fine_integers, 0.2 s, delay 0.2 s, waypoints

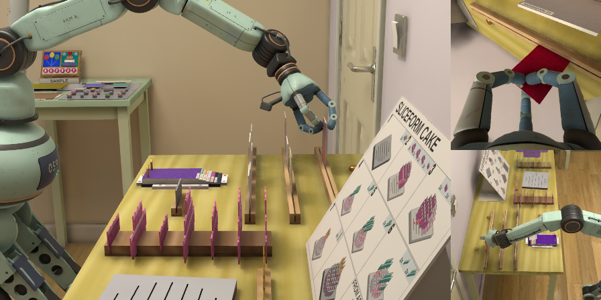R 752 -137 108, 47 -58 -67, 46 81 -37, 8, tips 0 -9 133, 8 4 133, -15 9 146. Base. Camera 602 -1570 463, -5 96 -27, 100 5 -2
75249,-13722,10781,4349,23716,-6975,793,0,-923,13291,829,433,13253,-1497,869,14634,0,0,0

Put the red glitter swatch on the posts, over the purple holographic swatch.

75203,-13716,10873,4344,23706,-6968,159,0,-915,13289,813,429,13253,-697,369,14234,11,-12,-3
